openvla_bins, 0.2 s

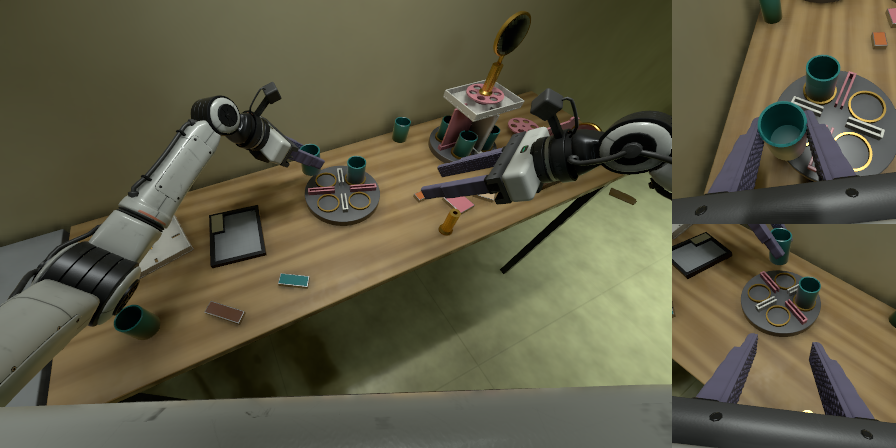R 195 -83 525, -59 4 81, 60 -65 47, 62. L -60 -165 678, 55 6 83, 62 64 -46, 46. Base. Camera 562, 0 -58 -81

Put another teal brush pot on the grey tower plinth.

128 128 128 128 128 128 123 149 133 137 128 132 134 71 128 128 128
